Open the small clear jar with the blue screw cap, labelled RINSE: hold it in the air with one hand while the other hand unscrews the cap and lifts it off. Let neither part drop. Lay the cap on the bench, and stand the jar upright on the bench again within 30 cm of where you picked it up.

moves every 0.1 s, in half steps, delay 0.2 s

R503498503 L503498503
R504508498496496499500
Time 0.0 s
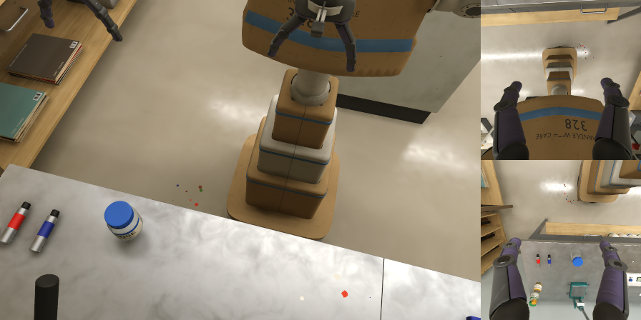C560 R422617395500600500597500475126t500426646i500574647e447550445 L534616374500600500403500525126t500575646i500426647e592548394

R505528491491490498500e479514518
R507546483484484497500e464526529
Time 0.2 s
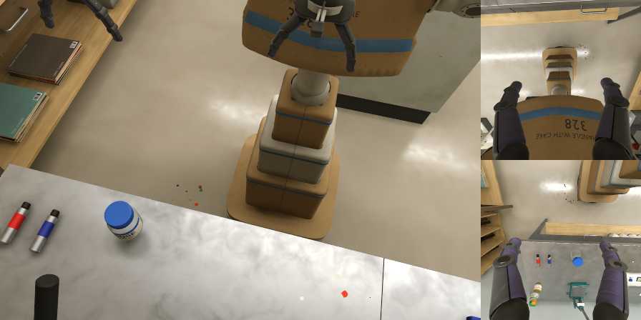C560 R422618395500600500597500475126t500426646i500574647e447550445 L534616374500600500403500525126t500575646i500426647e592548394

R510560477480478496500
R509570471474476496500
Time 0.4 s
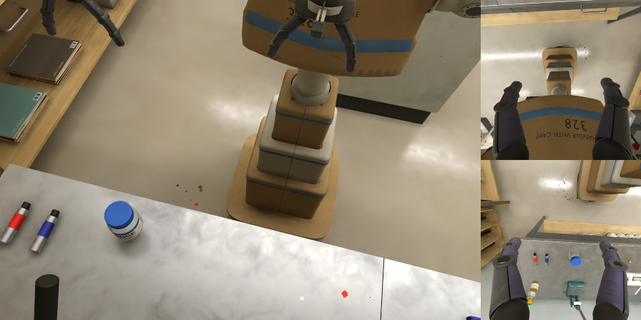C560 R422622394501600496598498479126t500426646i500574647e444551447 L534616374500600500403500525126t500575646i500426647e592548394

R509574468471476496500
R511578467469478496500
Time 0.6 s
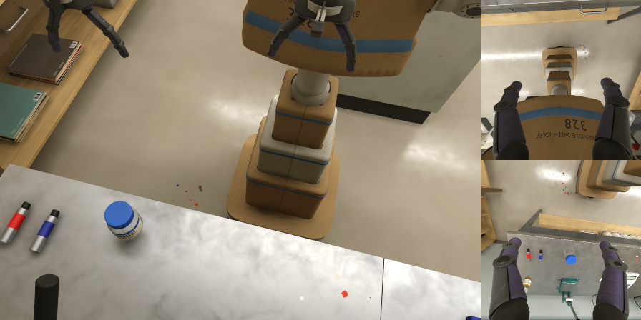C560 R423629390504599489599495488126t500426646i500574647e439555451 L534616374500600500403500525126t500575646i500426647e592548394

R512580465466480497500
R513580461464482498500
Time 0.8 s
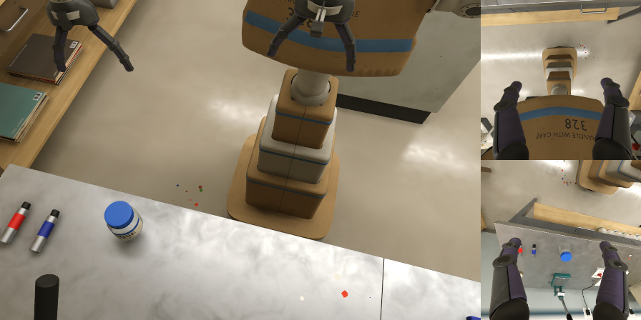C560 R423637386506597479600493497126t500426646i500574647e433562455 L534616374500600500403500525126t500575646i500426647e592548394

R513582458463484500500
R511582457462486501500
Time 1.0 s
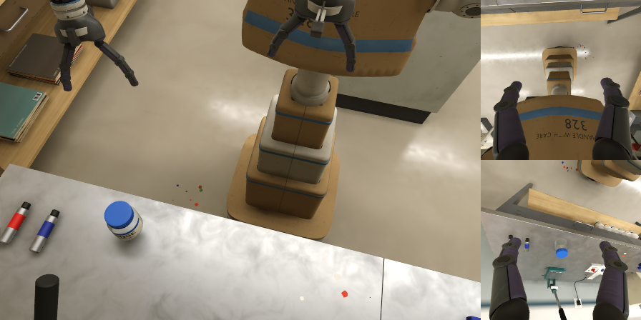C560 R425646382509594468600492505126t500426646i500574647e427571459 L534616374500600500403500525126t500575646i500426647e592548394

R511584454462488501500
R512584450462492501500e477620514
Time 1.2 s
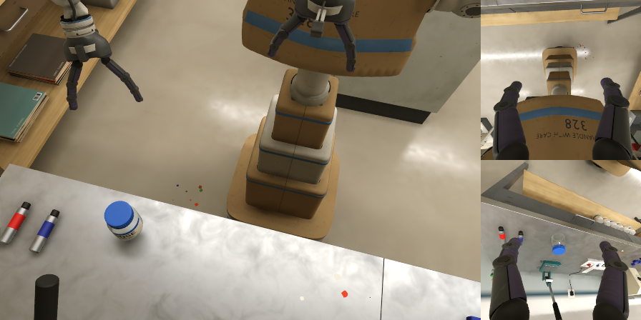C560 R426655377512589456599493512126t500426646i500574647e422581462 L534616374500600500403500525126t500575646i500426647e592548394

R512586444460496500500
R513578440462500501500
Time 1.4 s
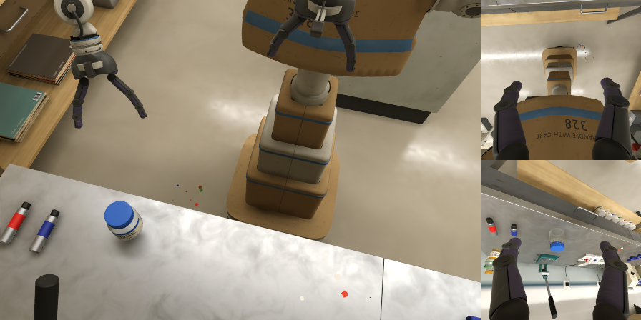C560 R427664371514582445598495517126t500426646i500574647e418593464 L534616374500600500403500525126t500575646i500426647e592548394

R513572437465504501500
R512562438469506499500
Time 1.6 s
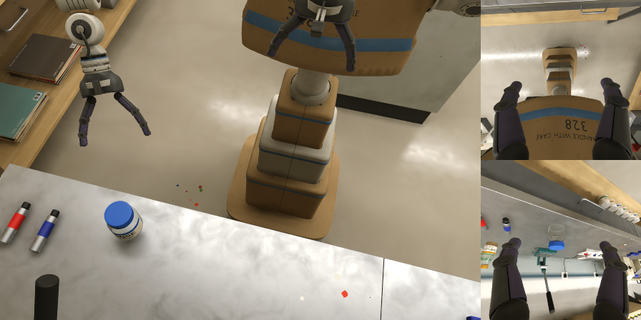C560 R428672365515574434598497519126t500426646i500574647e417605465 L534616374500600500403500525126t500575646i500426647e592547394

R512554441474508499500
R509540450480508498500
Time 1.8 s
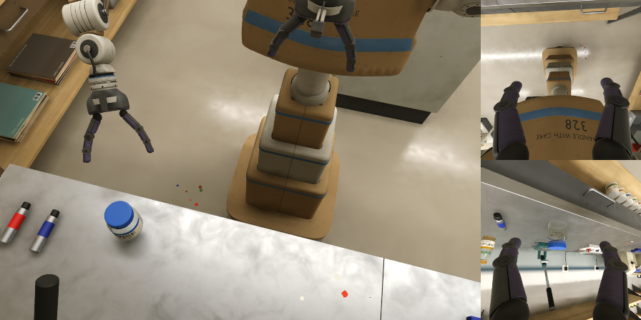C560 R429680357514565425598499518126t500426646i500574647e418620465 L534616374500600500403500525126t500575646i500426647e592547394

R510530453483508498500
R506516468489506501500
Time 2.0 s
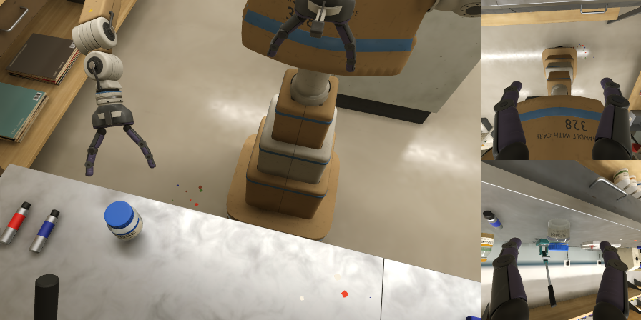C560 R430684351512558420599500515126t500426646i500574647e420632463 L534616374500600500403500525126t500575646i500426647e592547394

R503508487494502500500
R500500500
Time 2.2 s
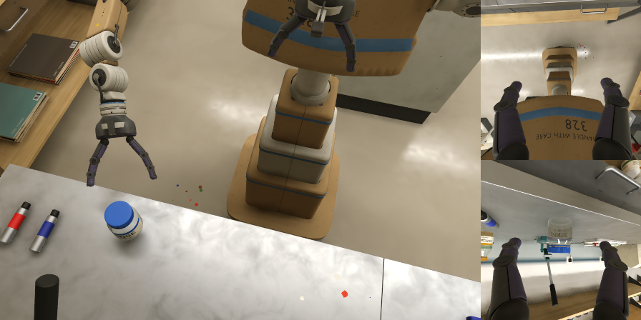C560 R431687346511554416599500513126t500426646i500574647e423640461 L534616374500600500403500525126t500575646i500426647e592547394

hold
hold
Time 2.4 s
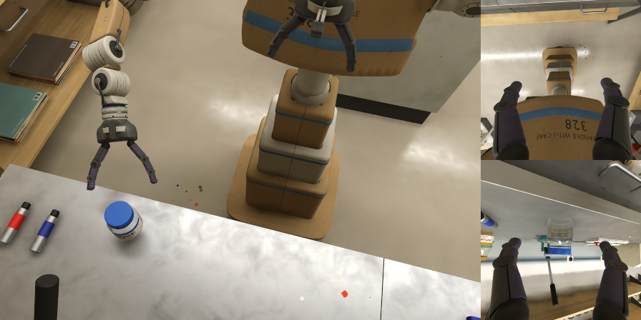C560 R430688345510553416599500512126t500426646i500574647e424642460 L534616374500600500403500525126t500575646i500426647e592547394

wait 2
R505492504
hold
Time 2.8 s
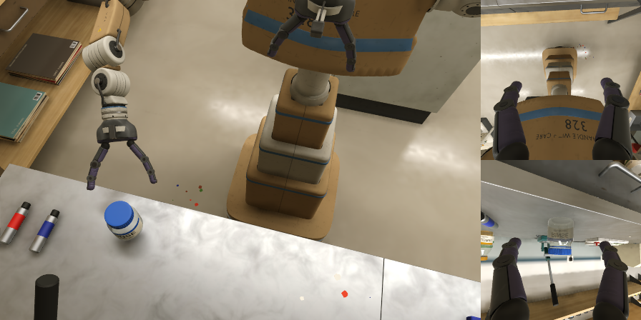C560 R430688345510553416599500512126t500426646i500574647e424642460 L534616374500600500403500525126t500575646i500426647e592548394

hold
hold
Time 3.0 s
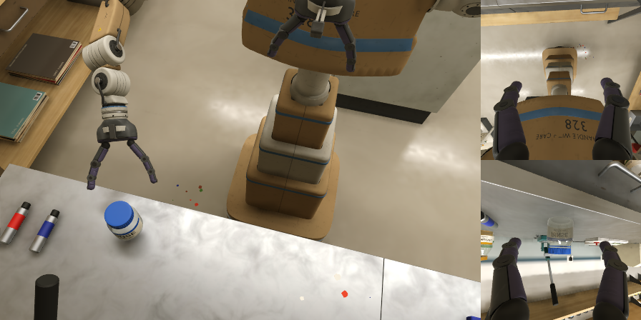C560 R431687345510553416599500512126t500426646i500574647e424642460 L534616374500600500403500525126t500575646i500426647e592548394

R504510480t500510500i500490500
R507522458t500512500i500488500
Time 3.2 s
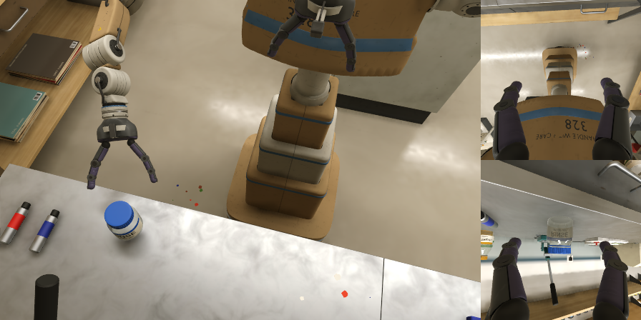C560 R431687345510553416599500512126t500426646i500574647e424642460 L534616374500600500403500525126t500575646i500426647e592548394

R510528443t500511500i500489500
R510526440i500501500
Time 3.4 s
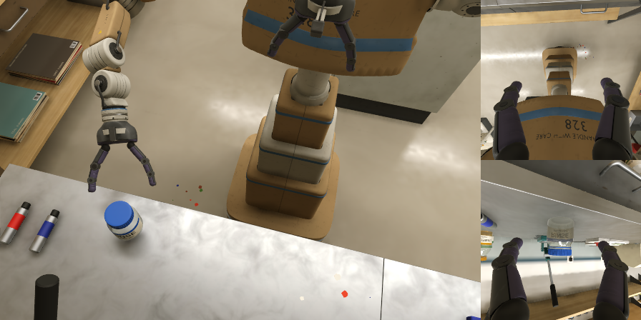C560 R431689342510553416599500512120t500432647i500568647e425643458 L534616374500600500403500525126t500575646i500426647e592548394

R511520445t500505502i500488502
R508512454t500498500i500496500
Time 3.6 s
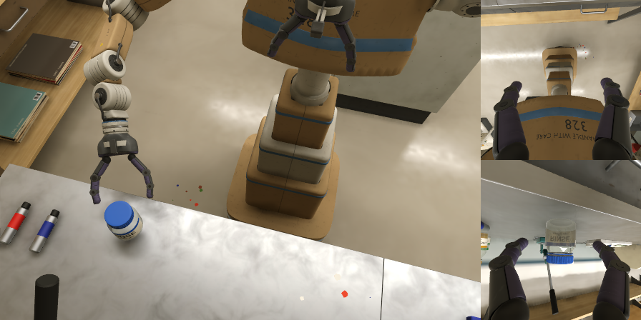C560 R431693336511553416599500512107t500438646i500562647e427648452 L534616374500600500403500525126t500575646i500426647e592548394

R508506464t500500499i500498499
R507502471t500501498i500502498
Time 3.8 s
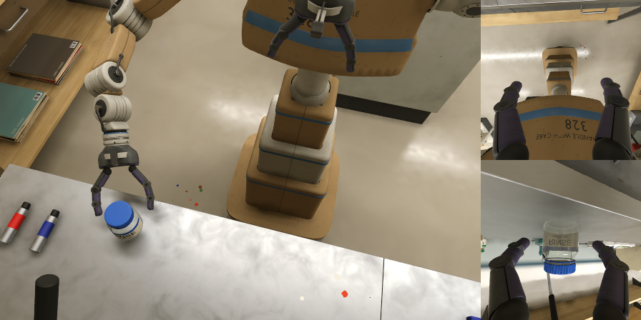C560 R432695330511553416599500513101t500440647i500558648e430651446 L534616374500600500403500525126t500575646i500426647e592548394

R506498484502500501500t500508501i500489501
Rt500521501i500468499
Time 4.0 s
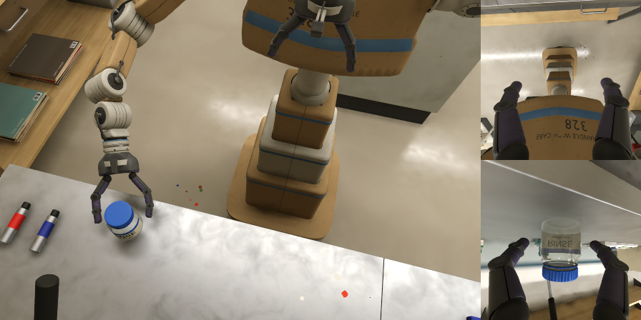C560 R433696326511553416599500513102t500439646i500558647e431652441 L534616374500600500403500525126t500575646i500426647e592547394

Rt500499500i500502500
hold
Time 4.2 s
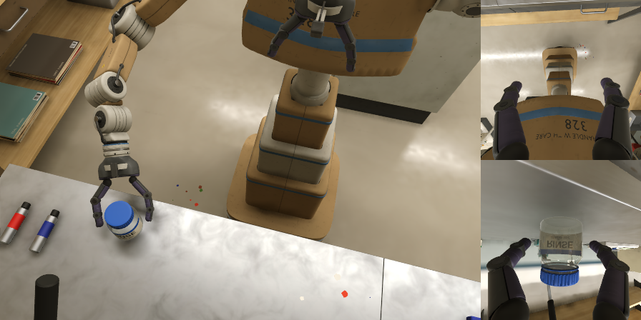C560 R433696324511553416599500513091t500444647i500552648e432652439 L534616374500600500403500525126t500575646i500426647e592547394

Ri500519498
Ri500508498
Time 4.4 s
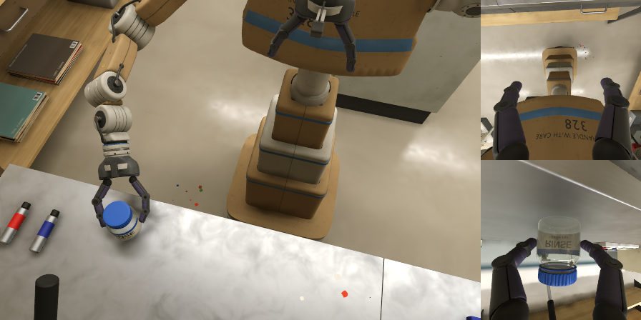C560 R433696324511553416599500513081t500448647i500545648e432652439 L534616374500600500403500525126t500575646i500426647e592547394

R502498501t500512499i500490499 L504502498500502500500t500488500i500512500
R497498500500502500500t500517500 L505506494500506500500
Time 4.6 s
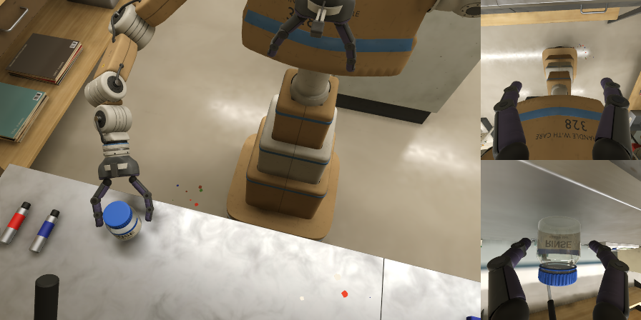C560 R433696324511553416599500513099t500441646i500557647e432652439 L534616374500600500403500525126t500575646i500426647e592547394

R497498500i500487500 L506510490500510500500t500489500i500511500
R500496500t500505500i500487500 L508514488499512502500t500493499i500510499
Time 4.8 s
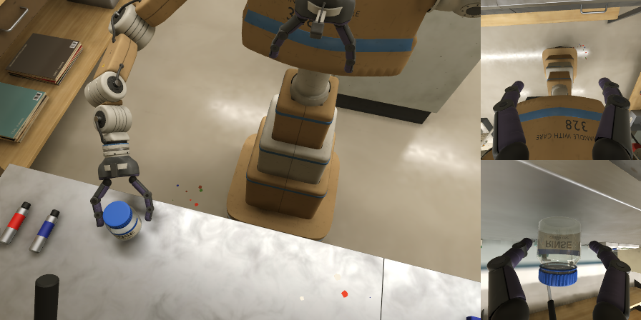C560 R433696324510553416599500512087t500448646i500552646e432652439 L534616373500600500404500526118t500568647i500433647e592548394

Ri500488500 L508518485499514502500t500494500i500511500
Rt500498500i500500501 L507520483500514500500t500495500i500504500
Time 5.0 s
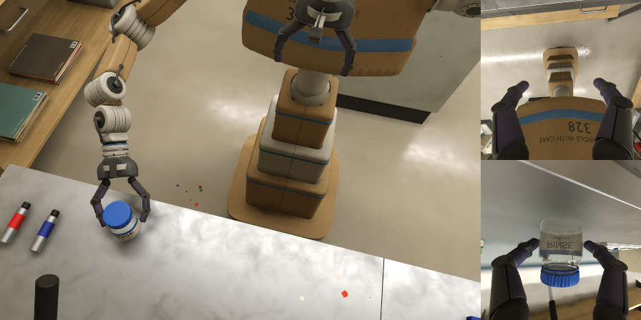C560 R432696324510553416599500512071t500457646i500545646e432652439 L534618372501600500405500530106t500561646i500439647e592548393

R503496503498500499500t500506500i500484498 L507520480500516500500t500494500i500505500
Rt500521497i500466491 L507522480500518500500t500500501i500505500
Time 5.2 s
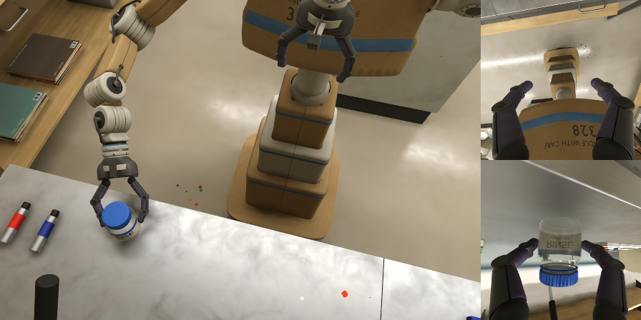C560 R432696324510553416599500512068t500455646i500540647e432652438 L535620370500600500406500535095t500557646i500446647e593548391

Rt500532493i500452482 L508526478499520502500t500490501i500524499
Ri500456483 L510526477499520502500t500498500i500501500
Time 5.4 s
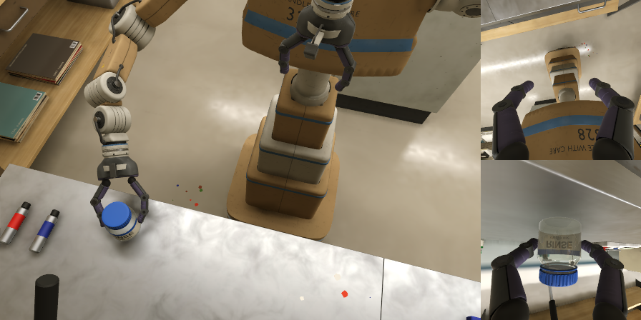C560 R432696324510553416599500512066t500456646i500538647e432652439 L535622368500600500409500541090t500554646i500447647e592549390

R504486501t500538489i500451479 L511526475500520500500t500498499
R509468502 L510526474500520500500
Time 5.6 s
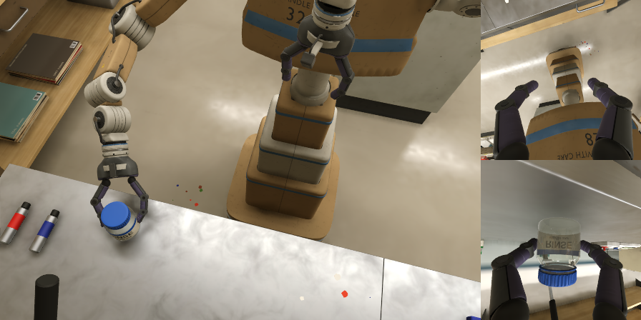C560 R432696324510553416599500512064t500456646i500537646e432652439 L535625365500600500412500547075t500550647i500459647e593550388

R524452505500496500500 L508526475500522500500
R546448508500490500500 L507526477499522502500
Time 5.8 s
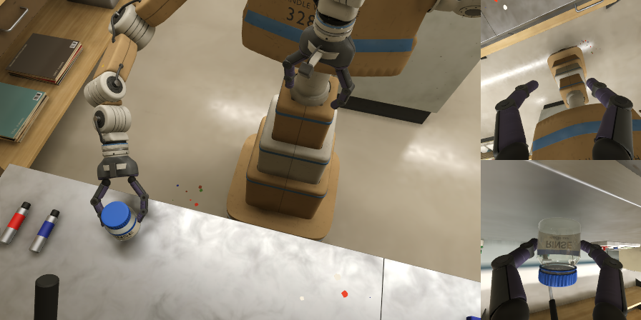C560 R432695324510553416599499512063t500457646i500537646e432652439 L536628362500600500416500554082t500551646i500452647e593551386

R571450509500484500500 L510526477499520502500
R590458512500476500500 L511526475499520502500
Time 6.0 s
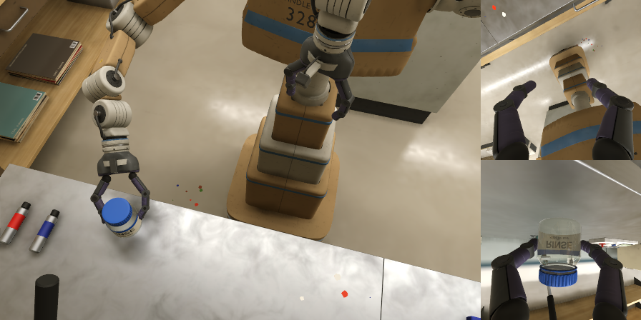C560 R435690325512553416599499514063t500457646i500537646e431651439 L537631359501600500420500560084t500551646i500450647e593552384

R603468513500470500500 L508526475500520500500
R604478514500470500500 L508526475500520500500
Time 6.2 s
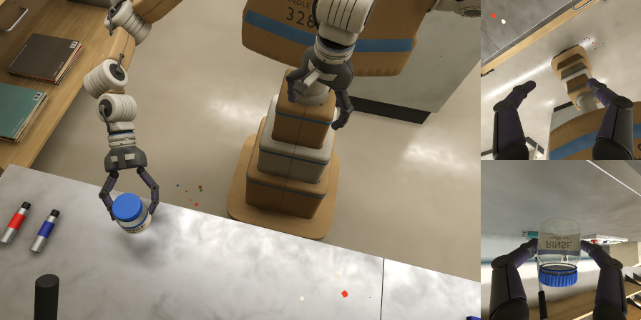C560 R444685325517553417598500520063t500457646i500537646e430649440 L537634357500600500425500566085t500551646i500450647e593553382

R607484514500468500500 L507526477499520502500
R609488516500464500500 L510526477499520502500
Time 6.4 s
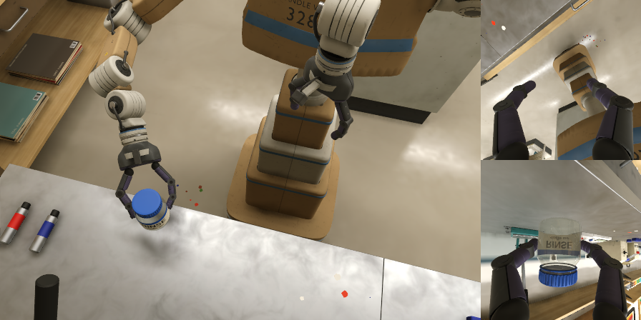C560 R455682326526553419595500530063t500457646i500537646e430649439 L538637354500600500430500572085t500551646i500450647e592554381

R609490513500464500500 L510526477500520500500
R610492514500464500500 L508526475500520500500e492526479
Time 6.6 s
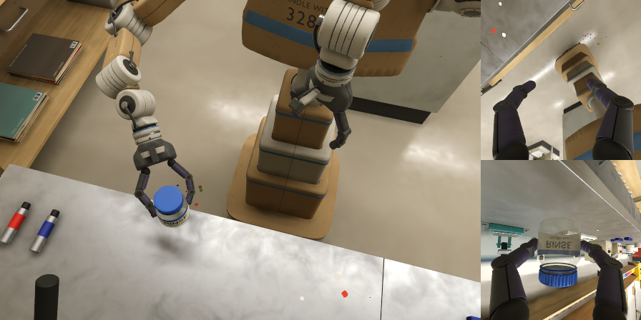C560 R466681328535553423591500541063t500457646i500537646e431650437 L538640351500600500436500577085t500551646i500450647e592556379

R606494513500464500500t500536490i500450479 L507524477499520502500e494528476
R609494513498462499500 L507524477499520502500e494526476
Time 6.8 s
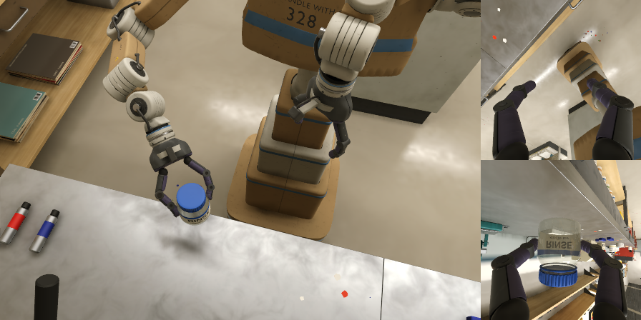C560 R477681329544553428585500553063t500457646i500537646e432650433 L539644348500600500442500581085t500551646i500450647e591557378

R610496514498462499500 L508524478500518500500e493526478
R610496514500464500500 L509522481500516500500e493526478
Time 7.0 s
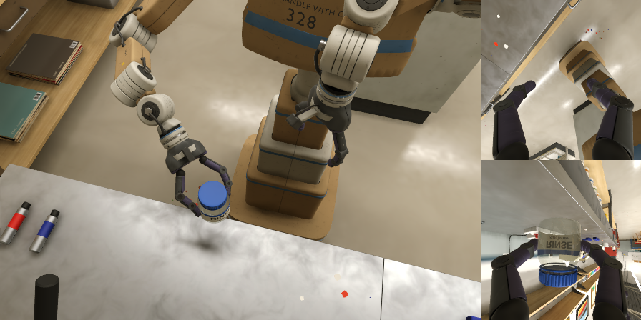C560 R489681330554553434577500563063t500457646i500537646e435651429 L539646345500600500448500585085t500551646i500450647e591560375

R610498514500466500500 L507520483499516502500e493524481
R606498513500466500500 L507518483497516500500
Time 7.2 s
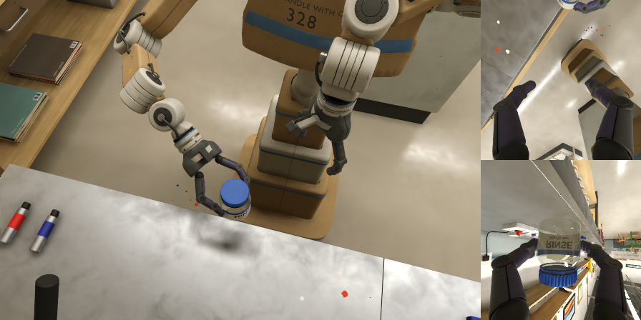C560 R500681332562553442568500573063t500457646i500537646e438652424 L540649343500600501454500589085t500551646i500450647e591562373

R600498513500470500500 L508518485498514499500
R591496511500474500500 L506518487500512500500
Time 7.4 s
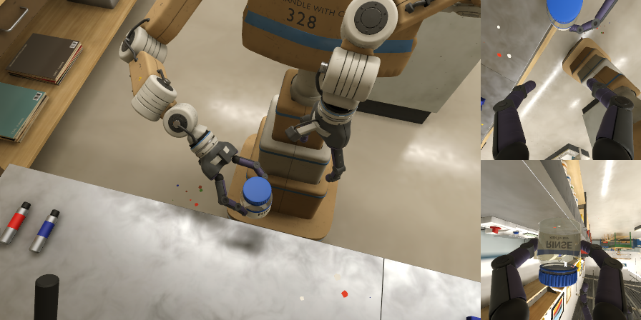C560 R512681333569553450558500581063t500457646i500537646e442652418 L540651341500600500459500591085t500551646i500450647e590564371

R581496510500480500500 L505520488500512500500
R571496509500482500500 L505524488499510502500
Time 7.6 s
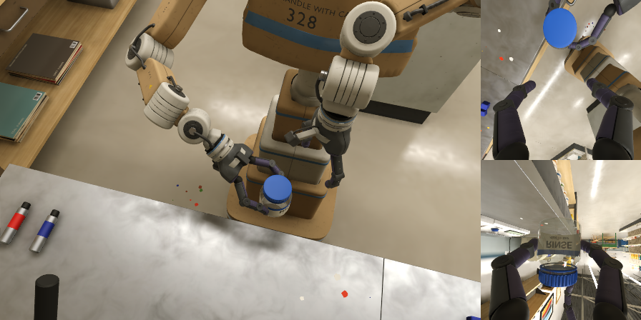C560 R522681334574553458549500587063t500457646i500537646e446652413 L540654339500600500464500593085t500551646i500450647e590566370

R562498509500486500500 L505528491499508502500
R550496507500488500500 L507532492500508500500
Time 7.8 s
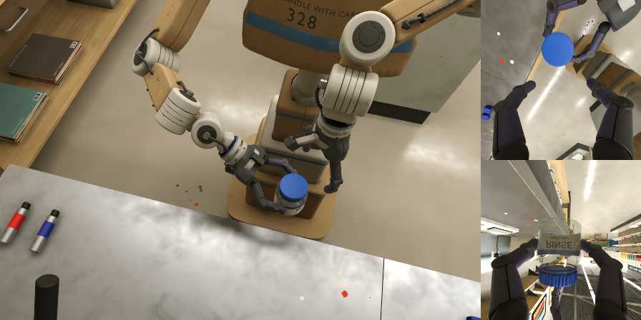C560 R531681334577553463543500590063t500457646i500537646e451652408 L541656337500600500468500595085t500551646i500450647e589567369

R534496506 L504534495500506500500
R517496505 L501534498e496532480
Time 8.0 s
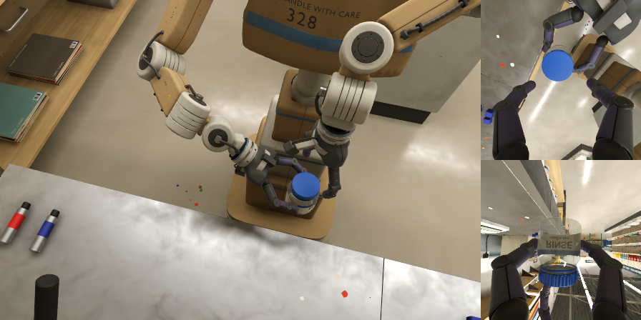C560 R537681335579553467538500592063t500457646i500537646e454652405 L541660336500600500470500595085t500551646i500450647e589569368

L503530503
L503524503
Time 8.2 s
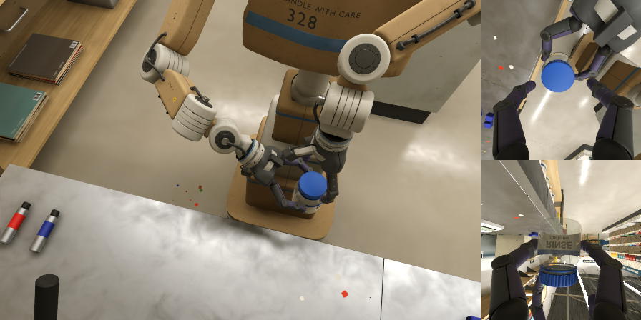C560 R540681335579553469537500593063t500457646i500537646e457651403 L541664335500600500472500596085t500551646i500450647e588571367

L504514501
L503504503
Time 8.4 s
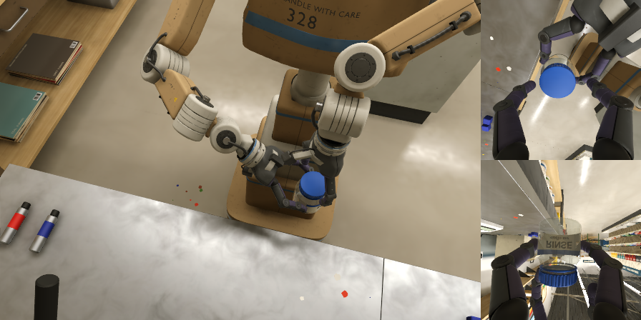C560 R540681335579553469537500593063t500457646i500537646e457651403 L541667335500600500472500596085t500551646i500450647e588574365

hold
L503498503
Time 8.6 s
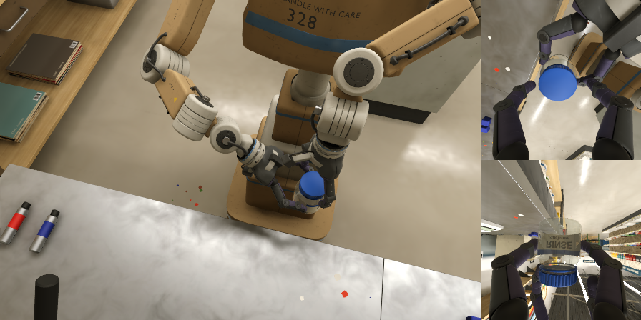C560 R540681335579553469537500593063t500457646i500537646e457651403 L541668335500600500472500596085t500551646i500450647e588575364

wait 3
L505496504
L505494504
hold
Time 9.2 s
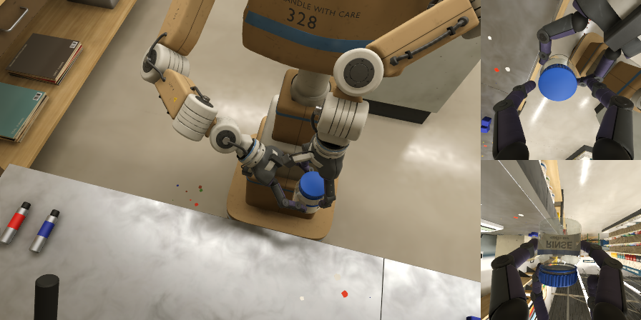C560 R540681335579553469537500593063t500457646i500537646e457651403 L541668335500600500472500596085t500551646i500450647e588575364

hold
hold
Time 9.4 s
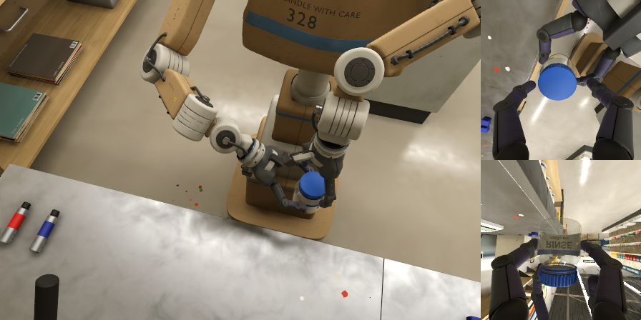C560 R540681335579553469537500593063t500457646i500537646e457651403 L541668335500600500472500596085t500551646i500450647e588575364

L503498497t500489500i500511500
L502496491t500487500i500512500
Li500512500
